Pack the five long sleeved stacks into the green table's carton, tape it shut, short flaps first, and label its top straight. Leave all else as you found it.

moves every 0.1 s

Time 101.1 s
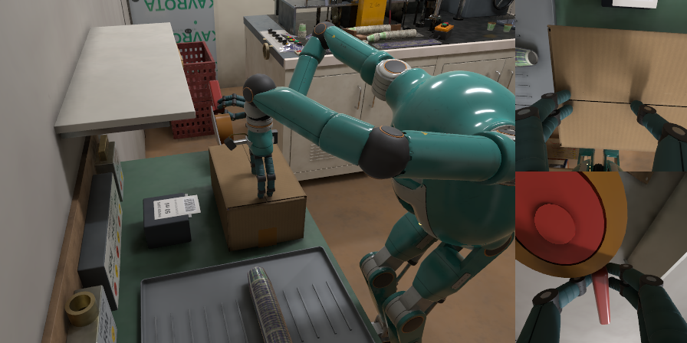C534 R472648568401490496511410457016t500482645i512514646m488515646e561601611 L503646456500600499476501597084t500551645i512449647m488451646e557597406

L491510499m500500501 B492504496
L493510499501499500500 B493504497
L494510499 B494503497
L496510499i500501500m500499501 B496502498
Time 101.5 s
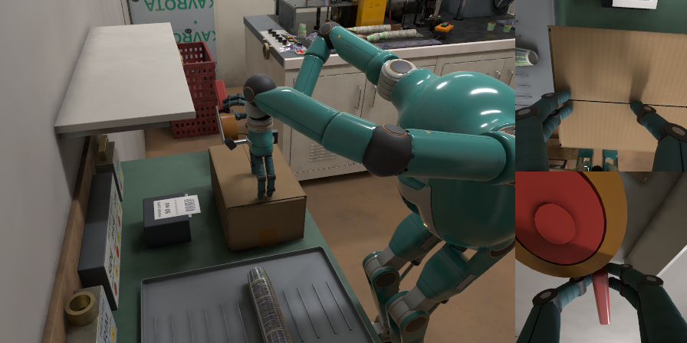C534 R476648569401490497510410457016t500482645i512514646m488515646e566601611 L503646456499600499476501597084t500551645i512449647m488451647e559597408

L498510500 B498501499
Lt500499501
L499510500
Li500502500
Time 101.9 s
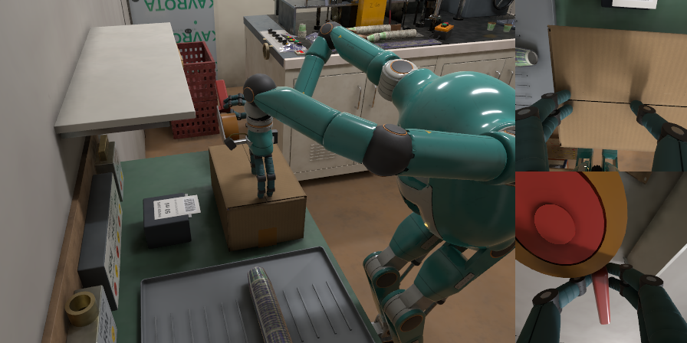C534 R476648569401490497510410457016t500482645i512514646m488515646e567601611 L503646456500600500476500597084t500551646i512449647m488451647e560597408

Lt500500501
Lm500498501
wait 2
R501502493 L499501499
R504503486499499501500 Lt500500499
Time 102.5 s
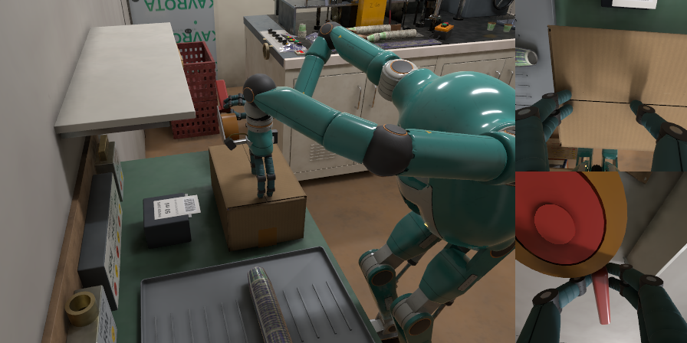C534 R476648568401490497510410457016t500482645i512514646m488515646e566601611 L503645456500600500476500597083t500551646i512450647m488451647e560597408

R505503483498499501500
R506502483498499501500 Li500499500m500498500
R506502483 Li500499500
R505501483 Lm500498499
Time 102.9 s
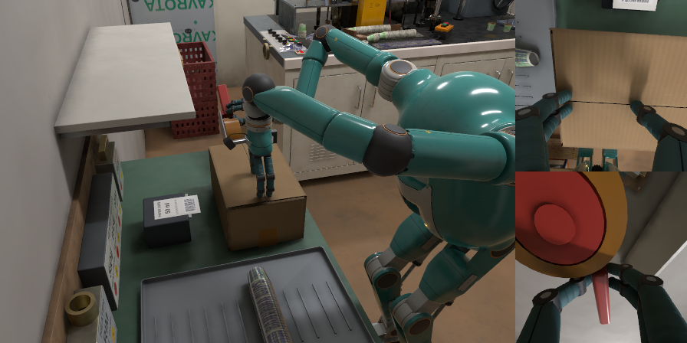C534 R479650560401488496512410458016t500482645i512514646m488515646e562603608 L502645456500600500476500597083t500551645i512451646m488450647e560597408

R503500487497500499500
R502499490494499499500 Lt500501500
R501499494493500499500
R501500494493500498500 Li500499500
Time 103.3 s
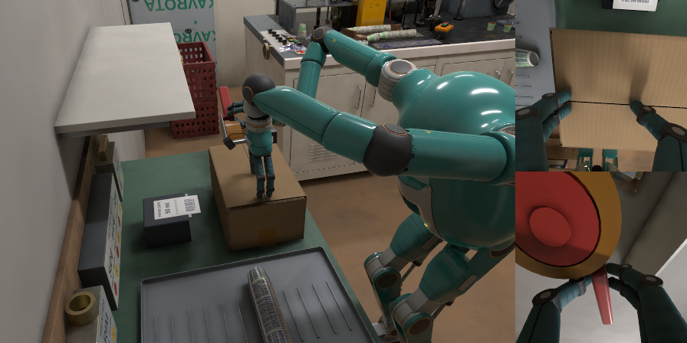C534 R480649557401489497511408463016t500481645i512513646m488515646e560604607 L502645456499600500476500597084t500551645i512450646m488449646e560597408

R501500495495499499500i500484493
Lm500501500
Lt500501501
R500499496498499499500
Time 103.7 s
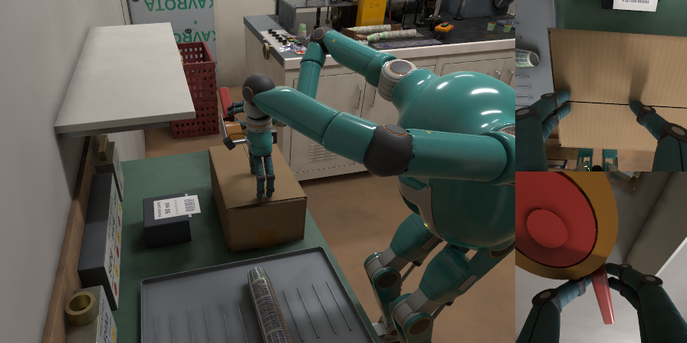C534 R480650556401490497511407466016t500481645i512513646m488515646e560604607 L502645455499600500476500597085t500550645i512449646m488448646e560597408

Lt500502501i500501501m500502501
L501503502i500501500m500502500
hold
R501493495497499500500 Lm500502500
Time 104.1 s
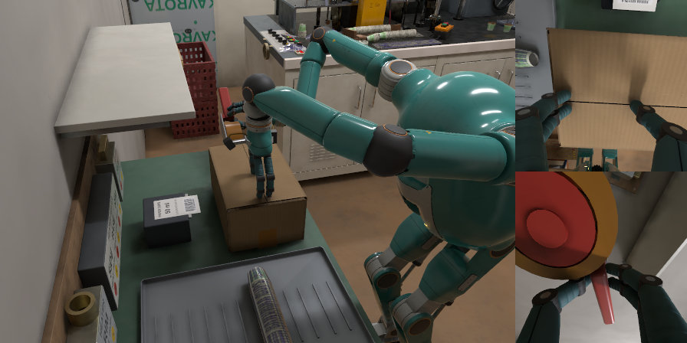C534 R480649556400490497510406466016t500481645i512513646m488515646e560604607 L502645455499600500476500597084t500550646i512450646m488450646e560597408

R502487493
R502480494t500527487i500486494 Lt500502499
R501476495 Lt500503499
R500475496499499500500
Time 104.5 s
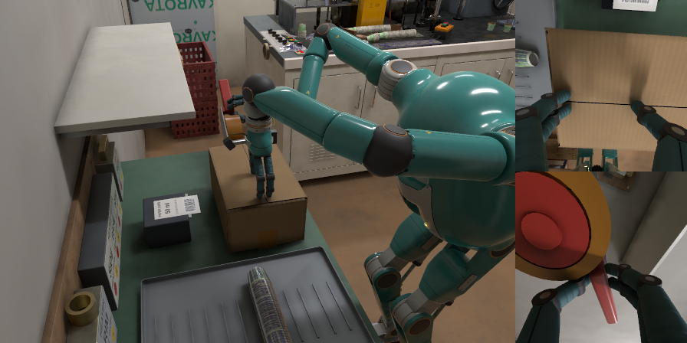C534 R480643555401490497510406467016t500480645i512512645m488515646e563601609 L502645455499600500476500597085t500552646i512449646m488449646e560597408

R500475496500499500500
R501479497502499501500 Li500502501
R500482498505499502500
R500485499509499502500 Lt500500501m500502501
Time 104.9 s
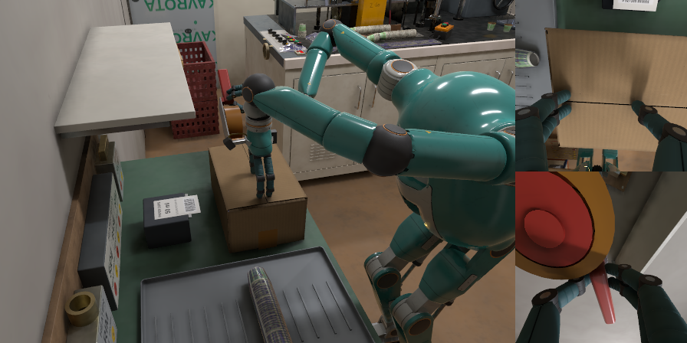C534 R480633554401489496512409460016t500481645i512512646m488515646e568599611 L502645455499600500476500597087t500553645i512449647m488449646e560597408

R500484499512500503500 Lt500499500
R501480498515500504500
R501475493516500505500
R502472489516500505500 Lt500499500i500502500m500502500
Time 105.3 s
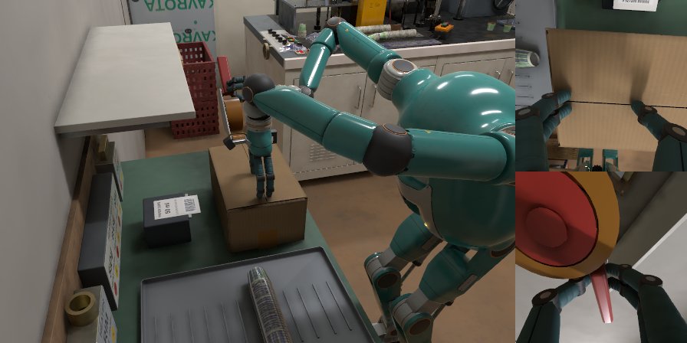C534 R480624552402484493517422440016t500481645i512513646m488515646e571597612 L502645455499600499476500597086t500552645i512449647m488449647e560597408

R504472485517500504500
R505474482518500504500 Lt500498500
R505475481518500505500 Lm500503500
R505477479517500505500e495493495
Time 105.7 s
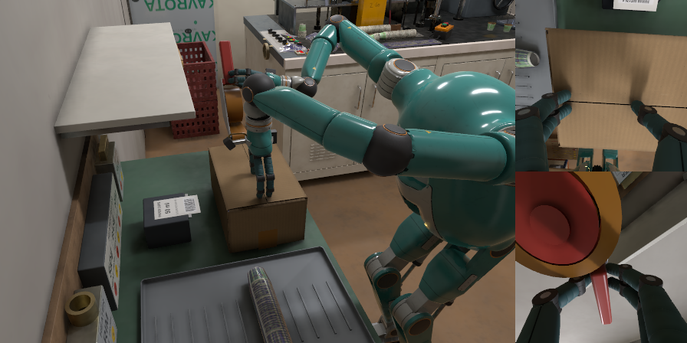C534 R482614546402481489521439423016t500481645i512513646m488515646e572596612 L502645455499600499476500597085t500552645i512449647m488449647e560597408

R505478478517500505500 Li500503500
R505479475518500505500
R506483474518500505500 Lt500498501
R507485473518500505500
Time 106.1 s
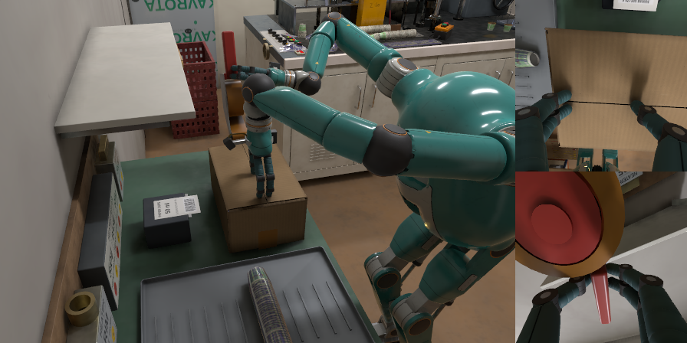C534 R485606535404478483524463410016t500481645i512514646m488515646e568593609 L502645455499600500476500597084t500551645i512450647m488450646e560597408

R507487473518500504500
R507489472518500504500
R507490471517500505500e484489485 Li500501500
R506494474516500505500 Lt500499500
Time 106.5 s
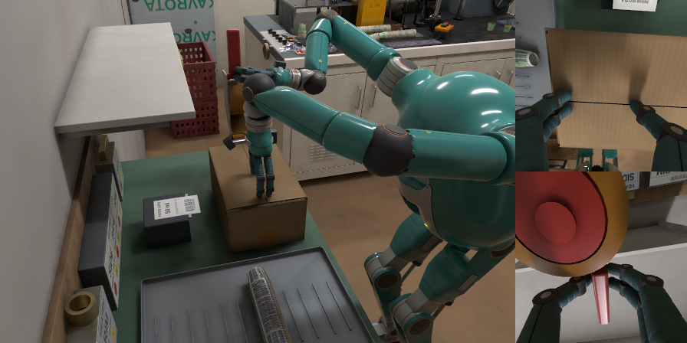C534 R488600521405477477526492404016t500482645i512515646m488515646e562589604 L502645455499600500476500597083t500551646i512451647m488450647e560597408

R505497478515500504500
R504502483513500503500
R503502485510499503500 Li500500501
R503503485507499502500 Li500500501
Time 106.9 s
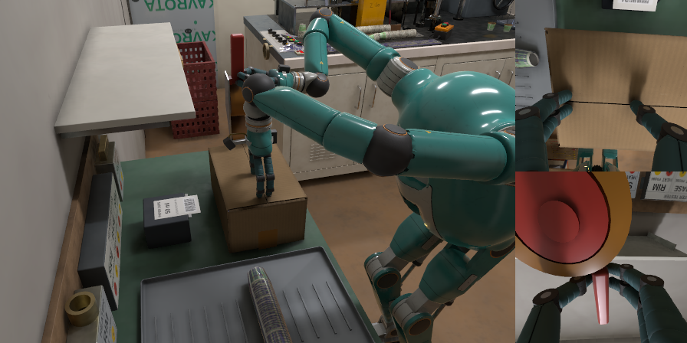C534 R490601514406478473526509404016t500482645i512515646m488515647e557587599 L502645455499600500476500597083t500551646i512451647m488450646e560597408

R504502484505500501500t500526487i500482493m500478490 Li500499500
R504502483504500501500 Lm500501501
R504501485503500501500e489494483
R502500491
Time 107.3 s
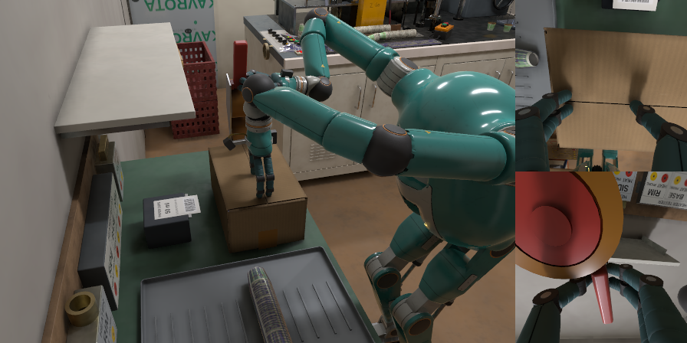C534 R491602507407478471525516405016t500482645i512514646m488516647e552586593 L502645456499600500476500597082t500550646i512450647m488451647e560597408

R501499496 Lt500501500m500499500
R500500499
Ri500484494
hold
R499496500 L501503502m500498500
R499493500500500500500 L501505502
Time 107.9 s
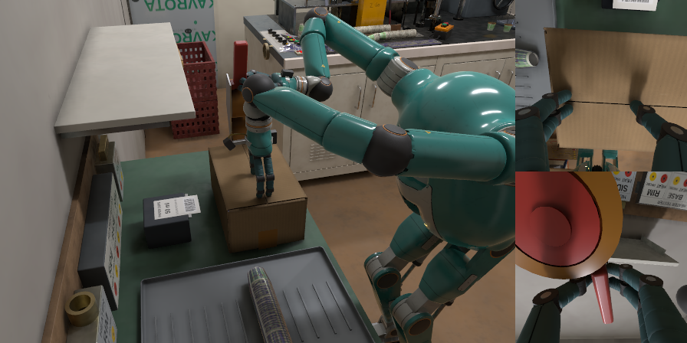C534 R491602507407478471526516405016t500482645i512514646m488516647e552585592 L502645456499600500476500597083t500551646i512450647m488451647e560597408

R500496499 L501507501t500501499
R500502497t500524488i500480492 L501508501m500498500
R500504496 L501508501
R500502495499500500500 Lt500501500
